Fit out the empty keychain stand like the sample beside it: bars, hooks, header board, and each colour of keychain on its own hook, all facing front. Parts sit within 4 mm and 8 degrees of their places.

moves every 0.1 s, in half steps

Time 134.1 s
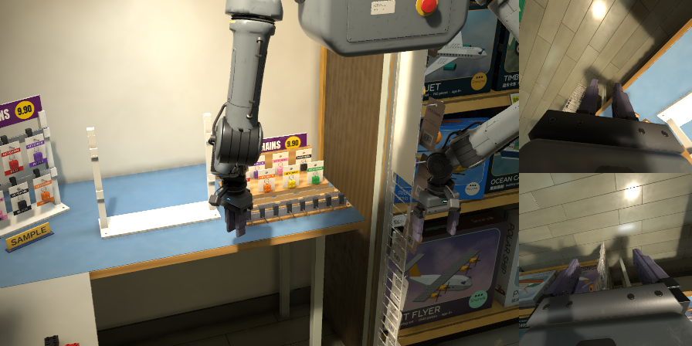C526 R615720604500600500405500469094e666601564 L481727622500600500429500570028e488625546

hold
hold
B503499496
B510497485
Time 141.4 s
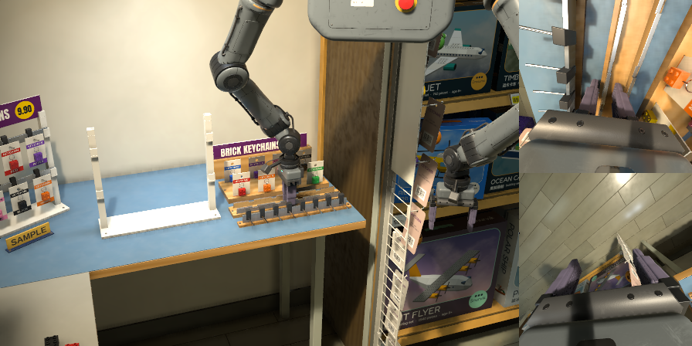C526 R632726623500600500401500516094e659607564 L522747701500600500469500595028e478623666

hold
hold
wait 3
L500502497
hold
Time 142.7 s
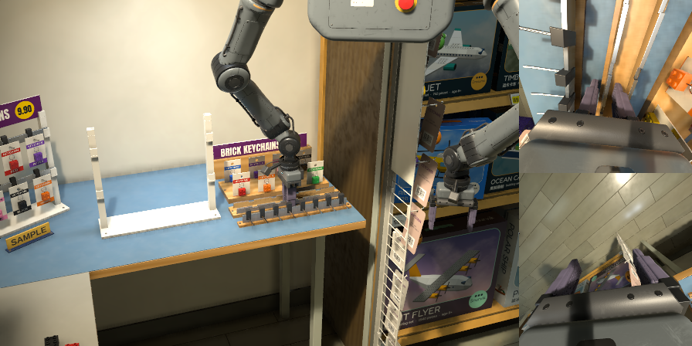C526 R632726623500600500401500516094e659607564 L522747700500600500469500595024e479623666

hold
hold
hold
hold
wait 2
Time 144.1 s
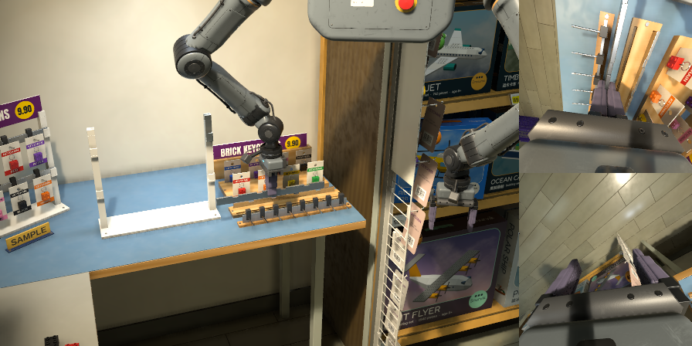C526 R632726623500600500401500516094e659607564 L505728683500600500469500595006e454609656

L409466462498500501500
L406470469
L406470472
L403470469
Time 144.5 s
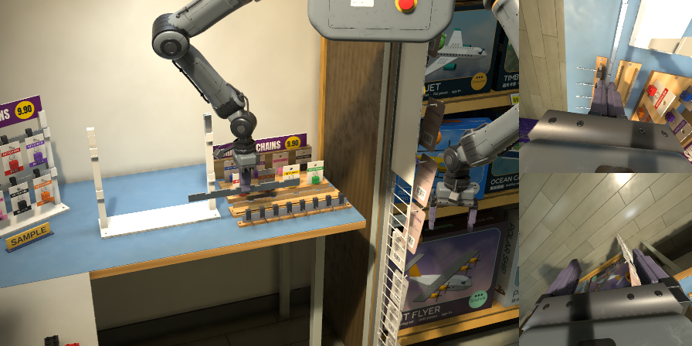C526 R632726623500600500401500516094e659607564 L484721676500600500469500595006e441595653

L403470469
L405470470
L405470470500500503500
L405470470
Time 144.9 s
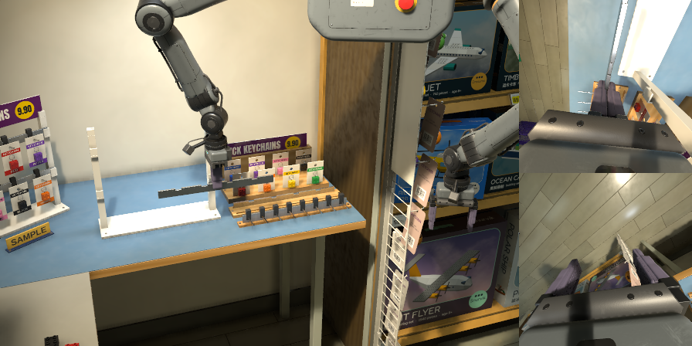C526 R632726623500600500401500516094e659607564 L465715670499600500469500595006e433579651

L405472470
L404472473
L406474486
L408480500
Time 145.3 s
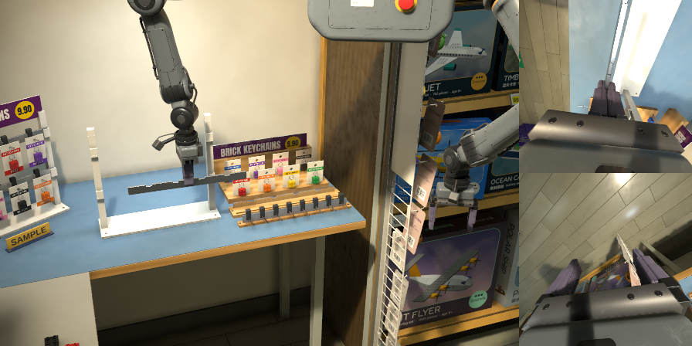C526 R632726623500600500401500516094e659607564 L442709665499600500469500595006e429566653

L415488512
L422494525500498503500
L429498534
L435500537
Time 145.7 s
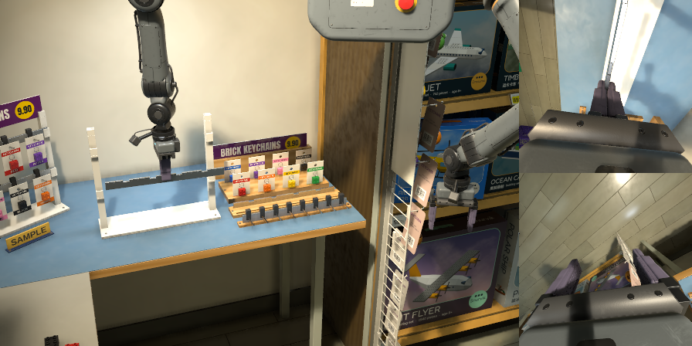C526 R632726623500600500401500516094e659607564 L425708671498600499468500595006e429564654

L448500530
L462500523
L481500511
L494500502
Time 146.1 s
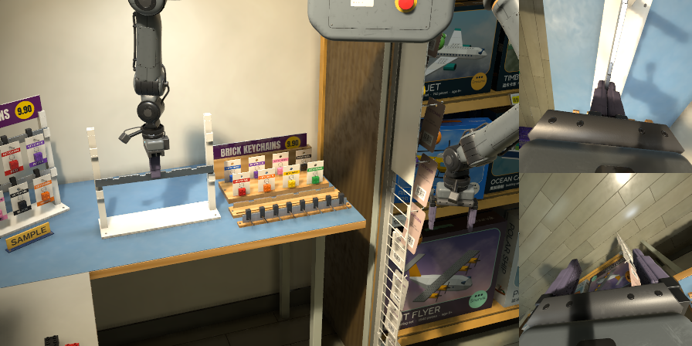C526 R632726623500600500401500516094e659607564 L418708675497600499468500595006e430566654

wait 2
L501498502
L499500506
L500502510500502497500
L498502511
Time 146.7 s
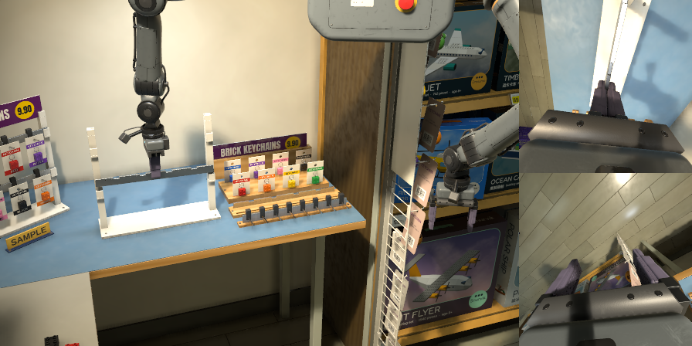C526 R632726623500600500401500516094e659607564 L418708676498600499469500595006e430567654

L495502511
L495502511
L497504510
L497506507
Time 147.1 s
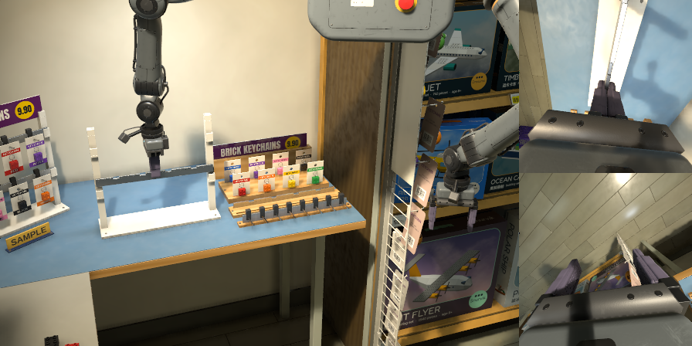C526 R632726623500600500401500516094e659607564 L417709678499600499469500595006e430569654

L500508503
L500508503
L500508503
L500508503
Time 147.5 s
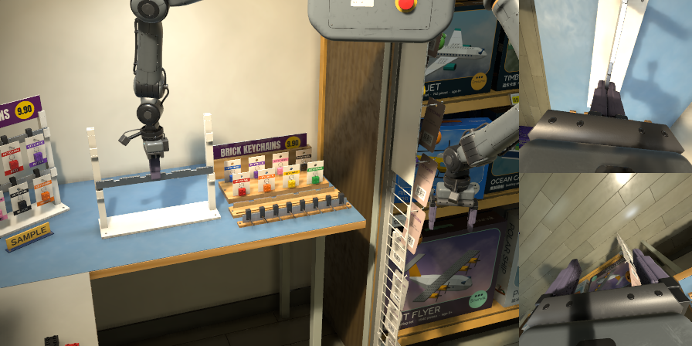C526 R632726623500600500401500516094e659607564 L417711678499600499469500595006e431571654

L502506503
L505506504
L502508503
L500510503
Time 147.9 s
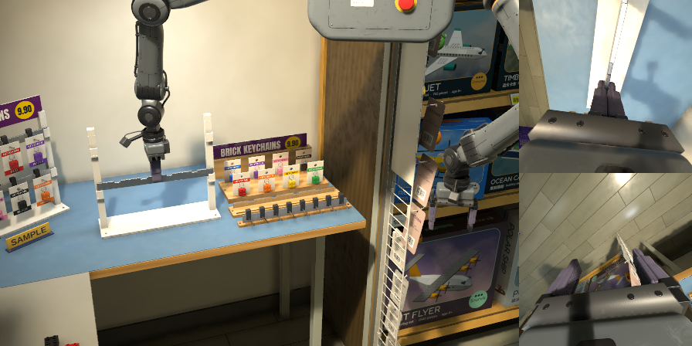C526 R632726623500600500401500516094e659607564 L418713679499600499469500595006e431573653

L500510503500500497500
L500510500
L500510500502500499500
L500510500502500499500
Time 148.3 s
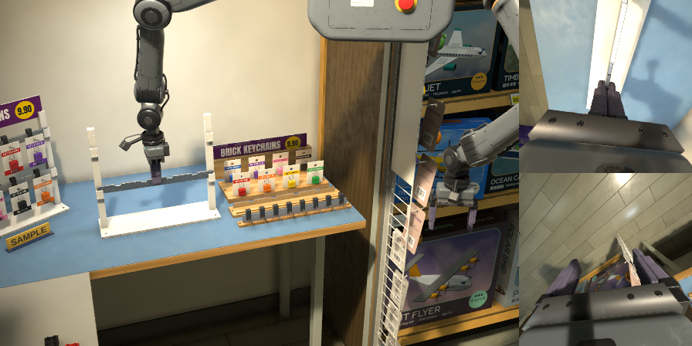C526 R632726623500600500401500516094e659607564 L418715679500600500469500595006e432576653

L500510500
L500508500
L500504500
hold
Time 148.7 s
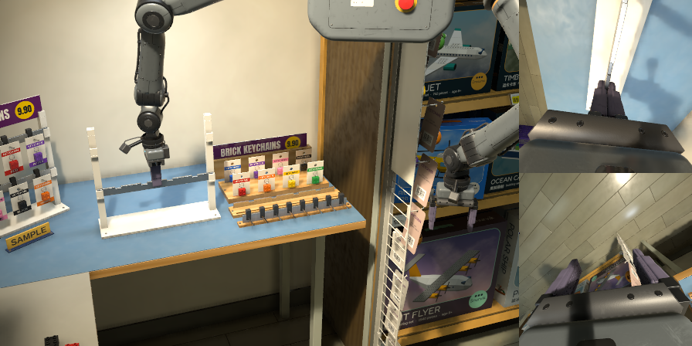C526 R632726623500600500401500516094e659607564 L418717679501600500469500595006e433578653

hold
L500500500500500500522
hold
hold
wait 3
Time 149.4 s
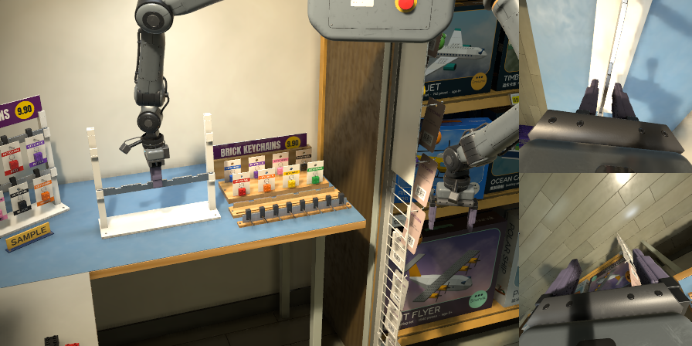C526 R632726623500600500401500516094e659607564 L418717679501600500469500595028e433578653

hold
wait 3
L500478497
L507458493
L525460470
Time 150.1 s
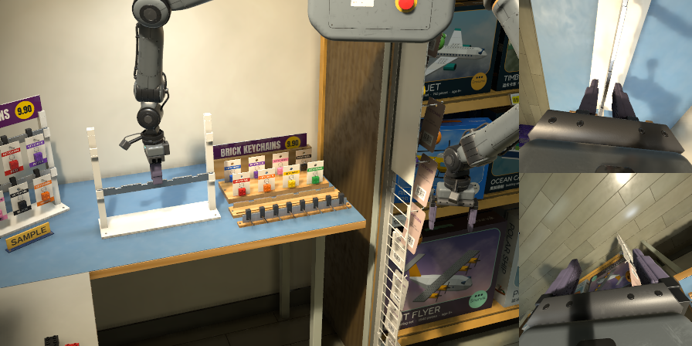C526 R632726623500600500401500516094e659607564 L418712678500600500469500595028e431572653

L554478441
L570492427
L577496432
L588504451
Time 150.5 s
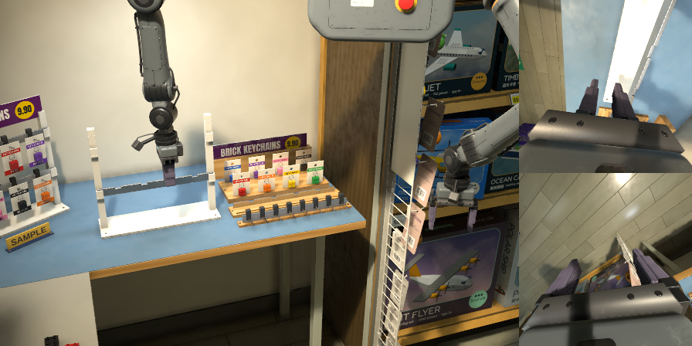C526 R632726623500600500401500516094e659608564 L432709664500600500469500595028e429565652

L597514477
L602522501
L600524519e512548499
L599526527
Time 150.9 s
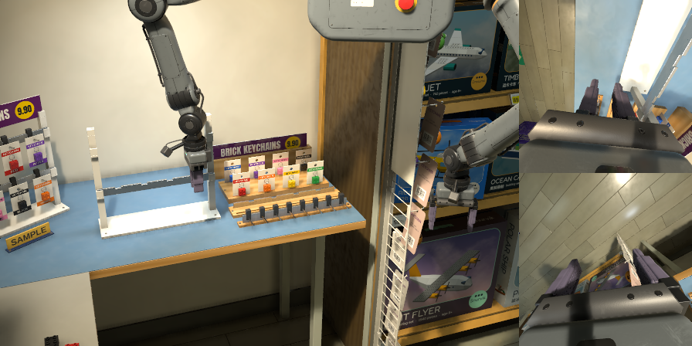C526 R632726623500600500401500516094e659608564 L454713663500600500469500595028e430572651

L598526530
L599528527
L600528529
L598526533
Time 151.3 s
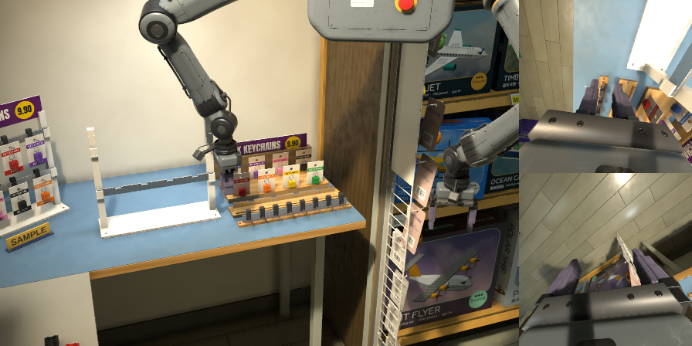C526 R632726623500600500401500516094e659608564 L476719669500600500469500595028e436586651

L595526535
L589528544
L583530553
L575530567
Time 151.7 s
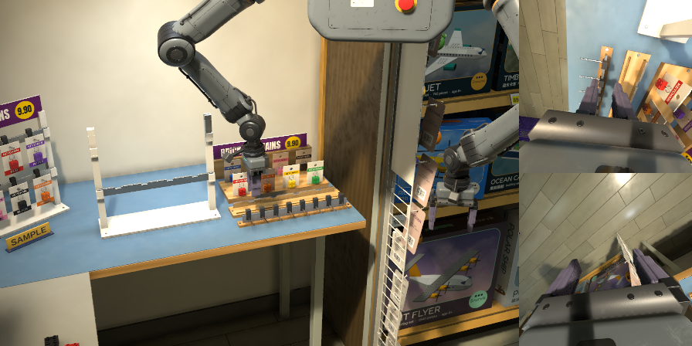C526 R632726623500600500401500516094e659608564 L496726679501600500469500595028e446602653

L567530575
L560530583
L555530583
L553528580
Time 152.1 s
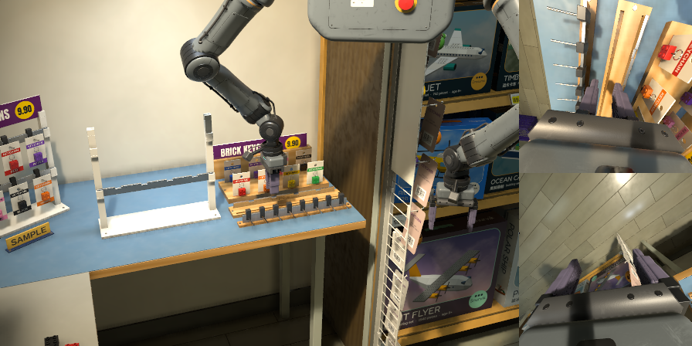C526 R632726623500600500401500516094e659608564 L510732697501600500469500595028e461614661

L550526572
L539520558
L525512538501500502500
L511506519
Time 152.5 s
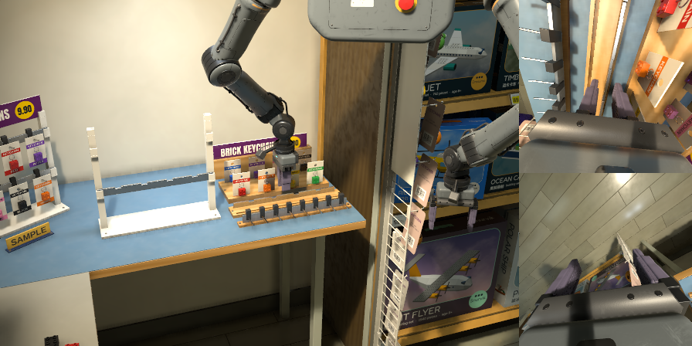C526 R632726623500600500401500516094e659608564 L519737710500600500469500595028e473619669

hold
hold
hold
hold
L500514500
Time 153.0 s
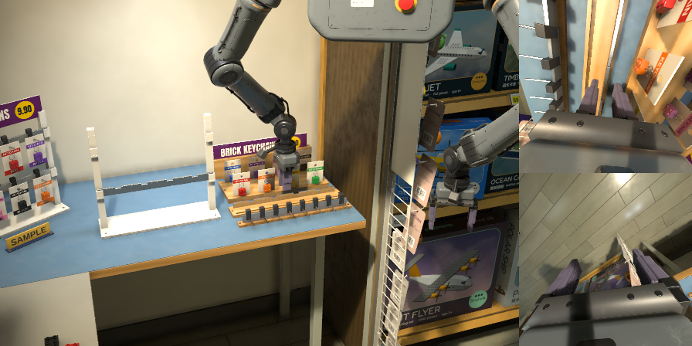C526 R632726623500600500401500516094e659608564 L519737710500600500469500595028e474620669

L500530500
L500536500
L501536502
L500530500
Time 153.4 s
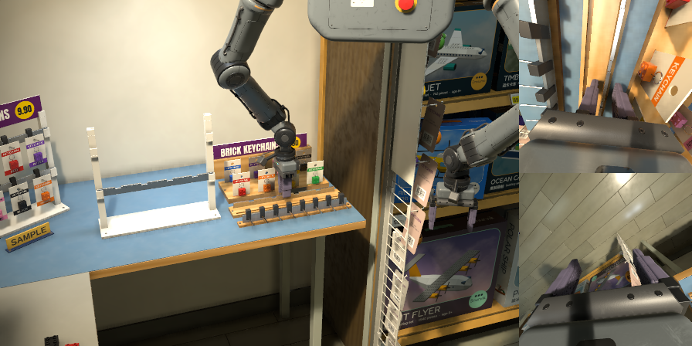C526 R632726623500600500401500516094e659608564 L519744710500600500469500595028e480622670

L500520500
L500510500
hold
hold
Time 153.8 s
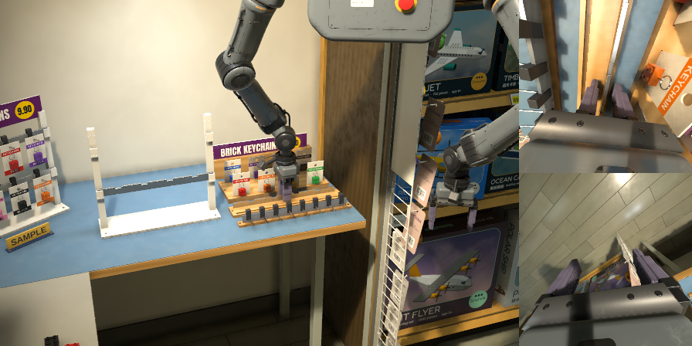C526 R632726623500600500401500516094e659608564 L519747710500600500469500595028e482623670

hold
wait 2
L500500500498500501472
hold
hold
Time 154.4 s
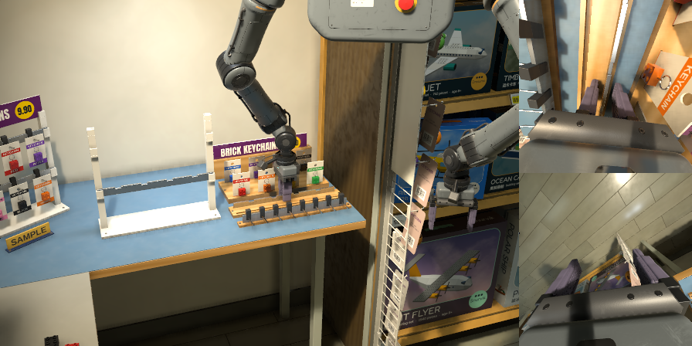C526 R632726623500600500401500516094e659608564 L519747710499600500469500595028e483623671

hold
hold
hold
hold
hold
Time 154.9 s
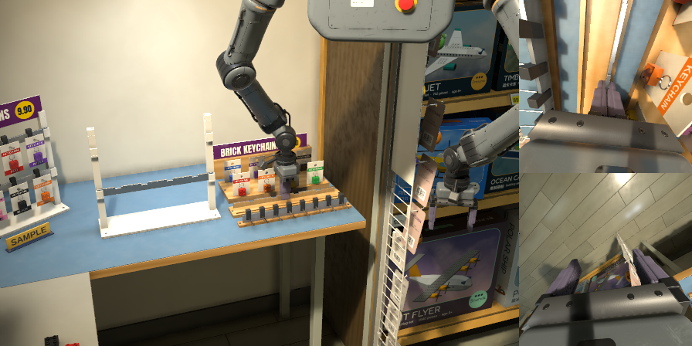C526 R632726623500600500401500516094e659608564 L519747710499600500469500595006e483623671

L499478498e477488502
L497454492
L488440469
L479436441499500498500
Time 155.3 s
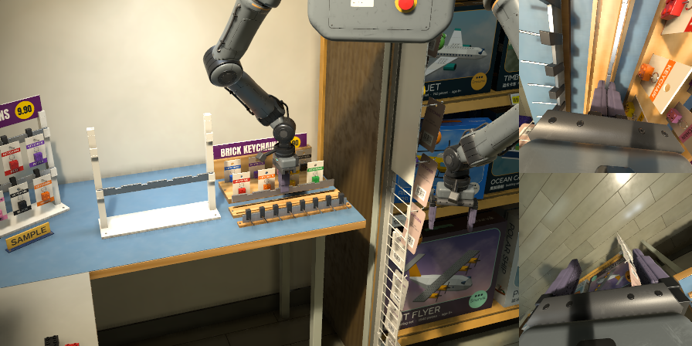C526 R632726623500600500401500516094e659608564 L517737706499600500469500595006e474619669

L474436423
L470436418
L464436423
L453436428
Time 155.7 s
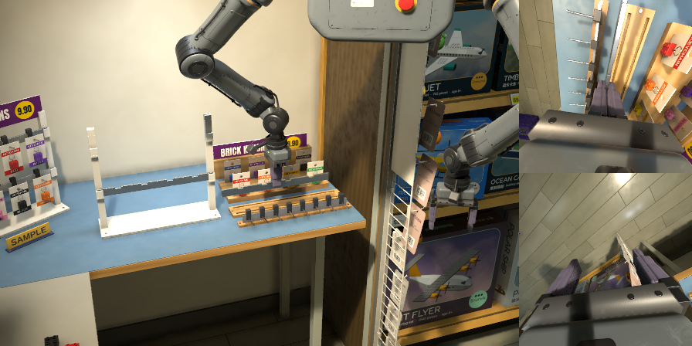C526 R632726623500600500401500516094e659608564 L511724690500600500469500595006e456610659

L436436442
L422438457
L415438470
L413440472500500503500
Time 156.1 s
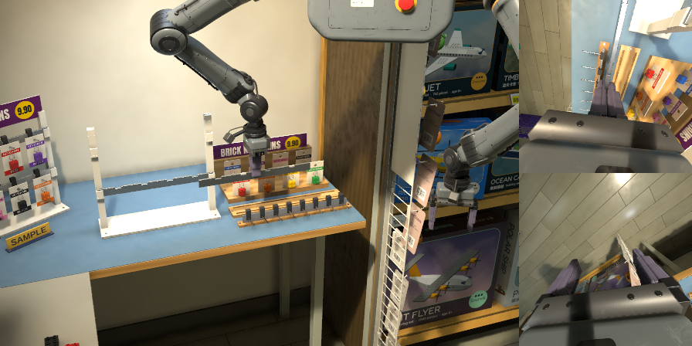C526 R632726623500600500401500516094e659608564 L492709679500600500469500595006e440592654

L411440473
L411440473
L411440473
L413440472
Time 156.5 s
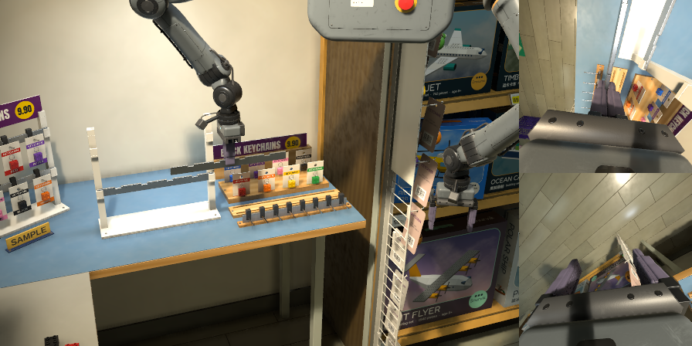C526 R632726623500600500401500516094e659608564 L473695673499600500469500595006e430568655

L411440473498500501500
L411440473
L411440473
L411440473501500502500
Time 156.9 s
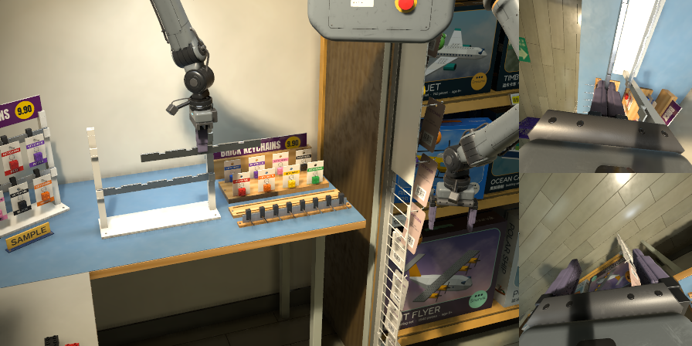C526 R632726623500600500401500516094e659608564 L453682667498600499469500595006e429543660

L410446481
L409454494
L411468510498500501500
L418482523
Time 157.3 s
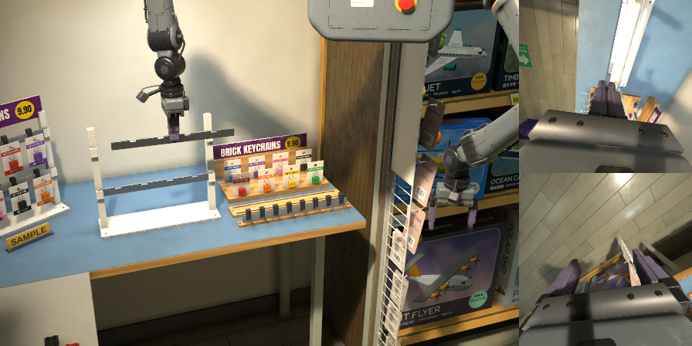C526 R632726623500600500401500516094e659608564 L434673667498600499469500595006e432528663

L425494532
L429498539
L443500534
L459500525
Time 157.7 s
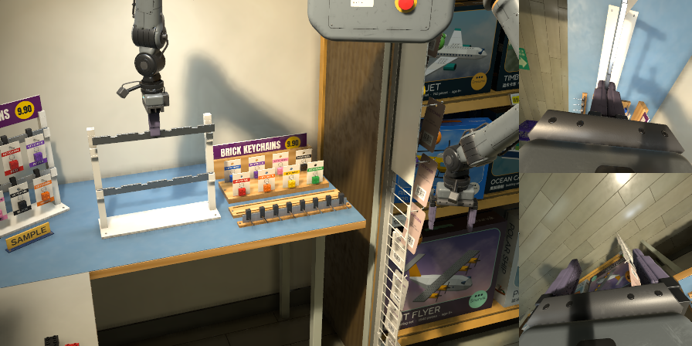C526 R632726623500600500401500516094e659608564 L420673674498600499468500595006e432529663

L479500512501500502500
L494500505
hold
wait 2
L498500504
